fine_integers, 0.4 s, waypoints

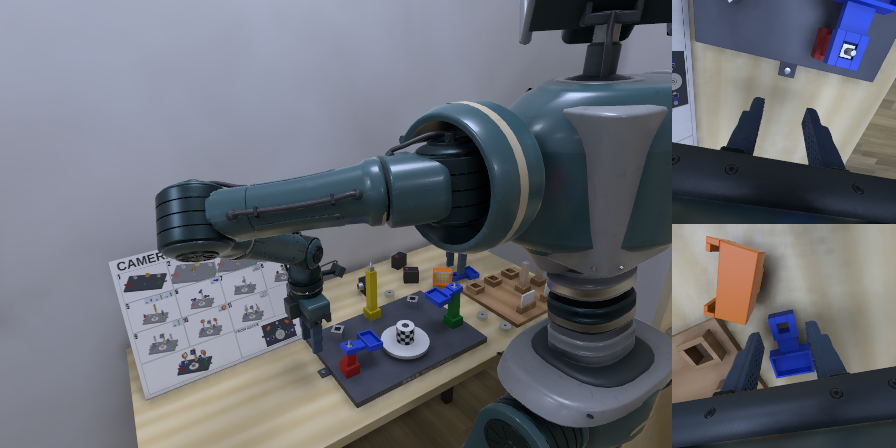R 466 -222 42, 0 0 -100, 98 -19 0, 44. L 340 308 102, 0 0 -100, -100 1 0, 40. Base. Camera -294 572 662, 81 -43 -40, -49 -87 -6
46627,-22231,4248,-24180,-20036,-37,4373,33977,30846,10167,22050,-22369,33,3976,0,0,0

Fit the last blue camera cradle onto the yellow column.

46545,-22175,1288,-24181,-20053,83,4373,33963,30806,10169,22048,-22371,32,3976,-7,0,0
